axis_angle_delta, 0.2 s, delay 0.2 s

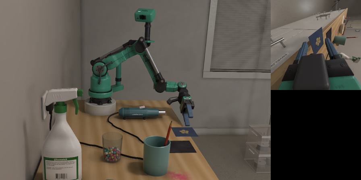R 397 122 32, 59 -59 -55, 39 -39 84, 49. Camera 956 -952 489, -60 75 -27, 78 63 4

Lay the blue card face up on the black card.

position: 1.8 -1.8 -1.6; rotation: 0.55 0.83 -0.02 0.1
